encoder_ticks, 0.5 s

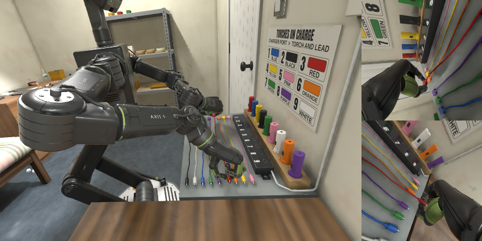R joints 93 100 -119 125 31 -56 58, 348 -485 835, -5 -25 -97, 97 -24 1, 1, tips 17 34 106, 18 57 108, 6 44 66, -10 42 59, -22 40 53. L joints 62 -13 -90 79 8 -115 49, 458 -71 851, 21 68 -70, -97 25 -4, 5, tips 13 -32 125, 16 -58 126, 6 -45 62, -10 -42 56, -22 -41 51. Torso joints 388. Base. Camera 176 -855 1241, 12 89 -44, 97 -19 -11
3104,3186,698,3475,2396,1412,2711,1,17,34,106,18,57,108,6,44,66,-10,42,59,-22,40,53,2749,1903,1024,2947,2133,743,2604,5,13,-32,125,16,-58,126,6,-45,62,-10,-42,56,-22,-41,51,388,0,0,2048

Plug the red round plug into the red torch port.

3147,3192,713,3545,2389,1376,2849,0,18,39,105,19,53,106,6,44,64,-10,43,57,-21,41,53,2908,1925,937,3022,2363,734,2778,0,16,-53,118,20,-39,118,6,-45,62,-10,-44,56,-21,-41,51,388,0,0,2048
